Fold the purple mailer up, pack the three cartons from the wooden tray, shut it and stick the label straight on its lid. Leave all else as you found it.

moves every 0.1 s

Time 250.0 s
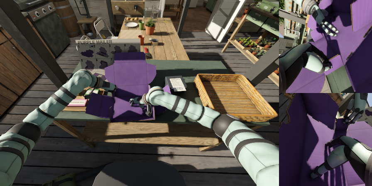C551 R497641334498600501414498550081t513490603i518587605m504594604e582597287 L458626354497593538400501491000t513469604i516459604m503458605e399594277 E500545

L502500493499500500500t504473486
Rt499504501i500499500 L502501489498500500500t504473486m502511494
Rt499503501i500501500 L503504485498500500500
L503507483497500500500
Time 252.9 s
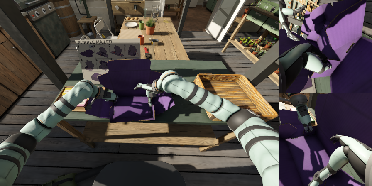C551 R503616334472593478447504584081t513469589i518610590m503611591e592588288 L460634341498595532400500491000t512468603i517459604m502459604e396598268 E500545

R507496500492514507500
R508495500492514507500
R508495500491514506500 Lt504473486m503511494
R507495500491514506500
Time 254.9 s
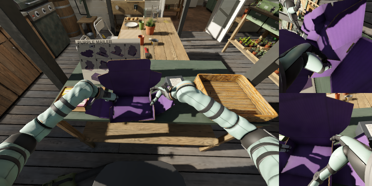C551 R513617334424564487509530595081t513469589i518610590m503611591e602596273 L460634341498595532400500491000t511468603i517459604m503459604e396598269 E500545

R498519498510498499500
R498516498507500499500
R498514498505502499500
R495509499504502499500
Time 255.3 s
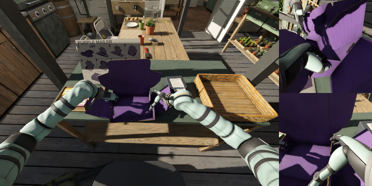C551 R513624334425566494510520597081t513469589i518610590m503611591e600603267 L460634341498595532400500491000t511468603i517459604m503459604e396598269 E500545

R491505499503501500500
R489504499
R490505499501501500500
R495506499
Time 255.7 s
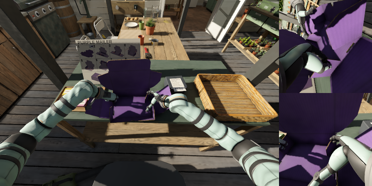C551 R508626334425566497512517598081t513469589i520611589m503611590e596606266 L460634341498595532400500491000t511468603i517459604m503459604e396598269 E500545

R498506498
R500505498i497499501
hold
Ri495497502
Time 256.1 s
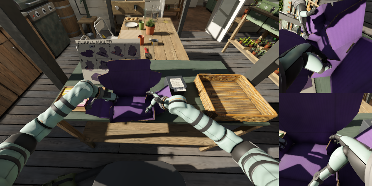C551 R508628334425566498512516598081t513469589i523611589m502611590e596607265 L460634342498595532400501491000t511468603i517459604m503459604e396598269 E500545

Ri494497502m502499501
Ri493497502 Lt503479491i500512494m501508496
Lt501492498i500504499m501503499
Ri492497502 Lt500501500i500499500m500499500
Ri491496502 Lt500501500
Rm503499501 Lt500502499i500498499m500498499
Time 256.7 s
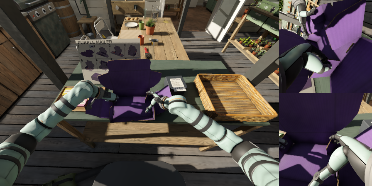C551 R508627334425566498512516598081t513469589i522611589m502611591e596607265 L460634341498595531400500491001t511470604i516457605m502457605e396598269 E500545

Ri490496502 Li500498500m500498500
Ri489496501 Lt501505500i500492500m500492500
Lt501511501i501486501m500487501
Ri488496501m504500501 Lt501511501i501485501m501487500
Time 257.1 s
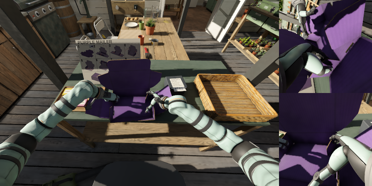C551 R509627334425566499512516598081t513469589i521610589m502610591e596607265 L460635341498595531400500491017t512477604i517447605m502447605e396598269 E500545

Ri488496502m505500501 Lt501507501m501489501
Ri487496502 Lm501494500
Rm506500501
Ri486496502
Ri485495502m507500501
hold
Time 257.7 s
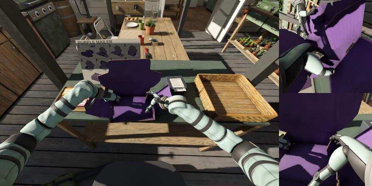C551 R509627334425566499512515598081t513469589i521611590m501610591e596607265 L459634341498595531400500491030t512482605i517440606m504439605e396598269 E500545

Ri484495501m508500501
hold
Ri484494501m509500501
Ri483494501 L500498497499500500500
Rm510500500 L500493488497500500500
Ri482494501 L501488478495500500500
L501486474494500499500
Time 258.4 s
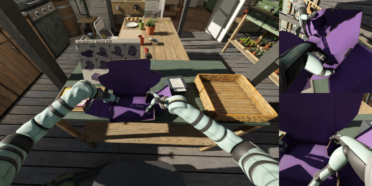C551 R509627334425567499512515598081t513469589i521610590m501610591e596607265 L460632336498596527400500491030t512482605i517439606m504439605e394597268 E500545

Ri481494501m511501500 L500486473494500499500
L500486473494500499500
Ri480493501m512500500 L501487475494500500500
Rm513500500 L501491484495500500500
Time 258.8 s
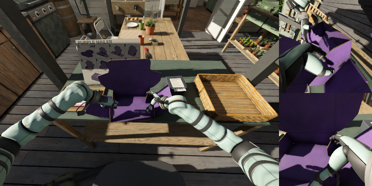C551 R509627334425567499512515598081t513469589i520611590m501611591e596607265 L460627326499598520400500491030t512482605i517439606m504439605e388593265 E500545

Ri479493500
Rm514500500
Ri478492500
Rm515500500 L501499499t500496500i500503500m500502500
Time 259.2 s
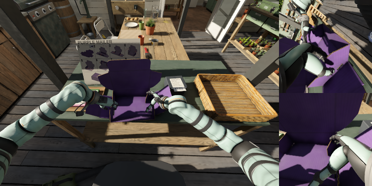C551 R509627334425567499512515598081t513469589i520610589m501610591e596607265 L460626323498599517400500490030t512482605i517439606m504439605e387592265 E500545

L501500495t500494500i500506500m500505500
Ri477492501 L502500491t500494500
Ri476492501m516500500 L501500493t500495500i501506500m500505500
Lt500495500i501506500m500505500
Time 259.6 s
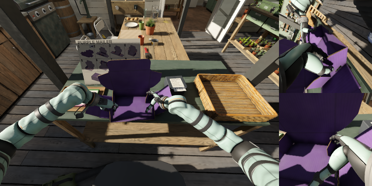C551 R509627334425567499512515598081t513469589i521610589m501610591e596607265 L460626321498599517400500490018t513476605i517445606m504444605e387593263 E500545

Rm517500499 L500499499t500495500i500506500m500505500
Lt500495500i500506500m500505500
Rm518500499 Lt500495500i500506500m500505500
Ri476491500 Lt500495500i500506500m500505500
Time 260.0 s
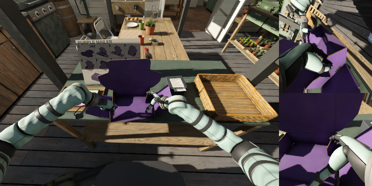C551 R509627334425567499512515598081t513469589i521611590m502611591e596607265 L460626321498599517400500491006t513470605i518452606m504450605e387593263 E500545

Lt500495500i500506500m500505500
Rm518500500 Lt500494500m500505500
Lt500499499i500502499m500505500
Rm519500499 Lt501492497i499507498m500501499
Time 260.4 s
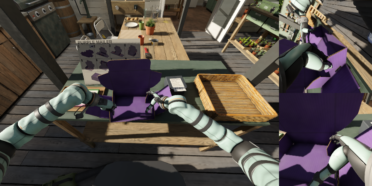C551 R509627334425567499512515598081t513469589i521610590m502611591e596607265 L460626321499599517400500490000t513468606i518456606m504456606e387592263 E500545

Lt502479491i498513494m500504497
Lt504469484i498519490m500506495
Rm520499499 Lt504468483i499521489m500508495
Li500522489
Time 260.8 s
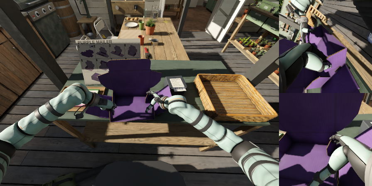C551 R509627334426567499512515598081t513469589i521610590m502611591e596607265 L460626321499599517400500491000t512466604i516457606m503456604e387593263 E500545

L501499503t505470484
Ri475491501 L501501507499500500500e505504504
Rm520499499 L501503511i498521489
L501505514498500500500
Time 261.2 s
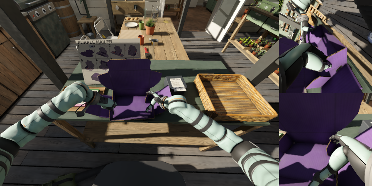C551 R509627334425567499512516598081t513469589i522610590m503611590e596607266 L460627324499599516400500491000t512466605i518458606m502456604e388593265 E500545

L501508516498500500500
L500510515498500500500
L500511512498500500500
Ri475490501 L499510510498500500500
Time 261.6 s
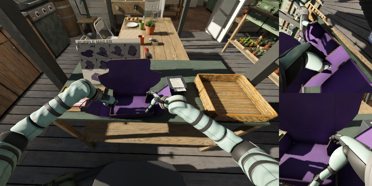C551 R509627334425567499512516598081t513469589i522610590m503611590e596607266 L461631330499599511400500491000t512467605i518458605m502456604e392594269 E500545

Rm520499500 L499509507
L499507505
R499504499501499500500
R499506499505499500500i475490500
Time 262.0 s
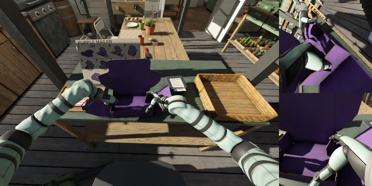C551 R509628334426567500512514598081t513469589i522610590m504610591e595608265 L460634332499599510400500491000t512467605i518458605m502456604e394595271 E500545

R499507499507499501500 L500501500
R499508499506499501500i475491500
Rm517500498
Rm516500498
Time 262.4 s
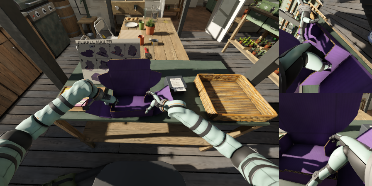C551 R509629335426567506511504599081t517468588i522610590m506610592e595610262 L460634332499599510400500491000t512467605i518458605m502456604e394595271 E500545

Lt503469483
hold
Rt495500501
Rm514501499
Rt493501501
Ri483493503m504499503
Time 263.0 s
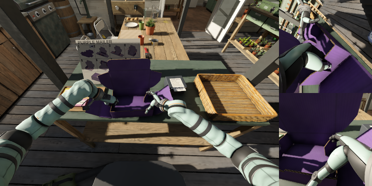C551 R508629335426567505511504599081t515468589i522610590m507610591e595610262 L460634332499599510400500491000t512467605i518458605m502456604e394595271 E500545

Rt494501500i486494503m495495506
hold
hold
Rm499497504
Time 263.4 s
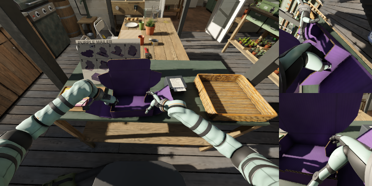C551 R508629335426567506511503599081t514469589i519609590m501608595e595610262 L460634332499599510400500491000t512467605i517458605m501456604e394595271 E500545

Rm499497504
Rm499497504
hold
hold
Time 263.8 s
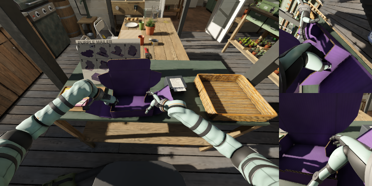C551 R508628335426567506511503599081t514469589i519609590m498606598e595610262 L460634332499599510400500491000t512467605i517458605m502456605e394595271 E500545

hold
Lt502476489i499515493m502507496
Lt501492497i500505498m501502499
R500505499 Lt500501500i500499500m500499500
Lt500501500m499499500
Lt500502500i500498500m499498500
Lt500502500i500498500m499497500
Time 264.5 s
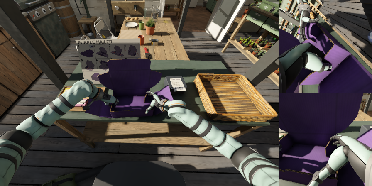C551 R508628335426567506511503599081t514469589i519609590m498606598e595610262 L460634332499599511400500491001t512469605i517456606m501454605e394595271 E500545

Lt500505500i500493500m500494500
R500505500 Lt501510499i500486500m501489500
Lt501509500i500488500
Lt501506500m502494501
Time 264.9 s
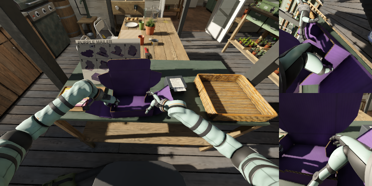C551 R508628335426567506511503599081t514469589i519609590m498606598e595610262 L460634332499599511400500491020t512477604i517445606m502444605e394595271 E500545

hold
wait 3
R500504500
L500498500
L500497500
